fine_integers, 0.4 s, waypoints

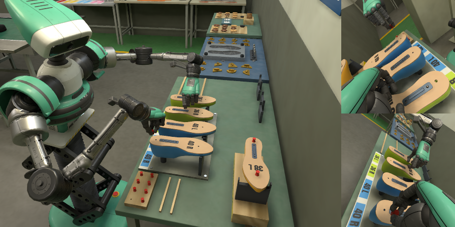R 440 -65 194, 2 7 -100, 30 95 7, 3, tips 15 36 124, 24 54 125, 6 54 125, -10 42 56, -22 42 51. L 529 197 154, -1 1 -100, 1 100 1, 13, tips 17 -27 107, 17 -66 108, 6 -43 74, -10 -40 66, -22 -39 59. Base. Camera 705 -804 802, -21 80 -56, 97 23 -3
43951,-6492,19390,4797,30920,1127,281,1459,3626,12424,2427,5385,12541,579,5429,12507,-1008,4199,5642,-2169,4153,5139,52908,19670,15368,-216,-31341,-82,1283,1702,-2705,10651,1727,-6645,10785,603,-4332,7391,-972,-4027,6591,-2152,-3884,5925,0,0,0

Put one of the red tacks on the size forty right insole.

44415,-4149,17008,5345,30760,1147,0,1625,4699,12073,2204,4790,12366,629,5032,12302,-1056,4153,5690,-2099,4067,5205,52885,19641,15384,-215,-31341,-71,1273,1689,-2701,10651,1713,-6630,10783,574,-4321,7438,-980,-3997,6617,-2075,-3948,5935,-3,13,0
